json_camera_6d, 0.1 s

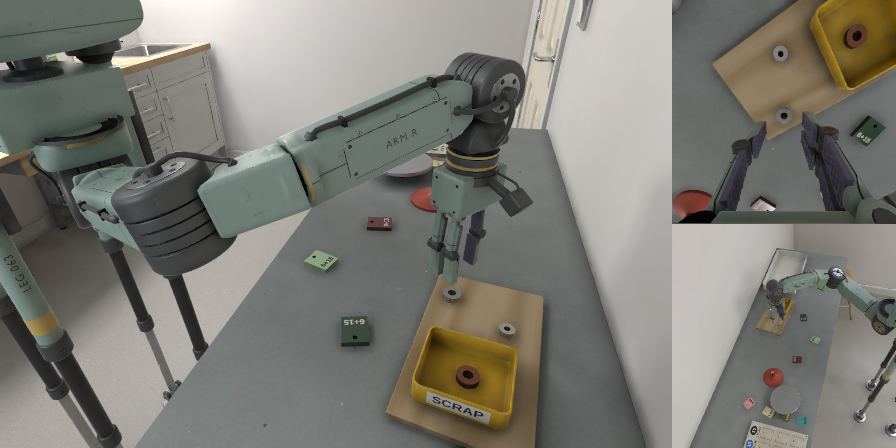R 179 51 594, 5 85 53, -83 33 -45, 45. Camera 452, -5 -85 -53
{"arm": {"position": [0.179, 0.051, 0.594], "rotation": [0.550, 0.420, -0.721, -0.834, 0.325, -0.446], "gripper": 0.045}}

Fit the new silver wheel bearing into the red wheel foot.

{"arm": {"position": [0.179, 0.055, 0.597], "rotation": [0.551, 0.421, -0.721, -0.834, 0.324, -0.447], "gripper": 0.045}}
